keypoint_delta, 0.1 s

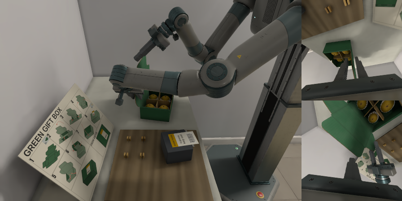R -70 351 883, -73 68 -4, 32 29 -90, 0. L -76 521 803, 16 76 63, -98 3 20, 27. Base. Camera 689, -1 56 83, 100 1 0

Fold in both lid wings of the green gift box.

R477516505517518490520515490 L497499500531500493478501503 B500500500
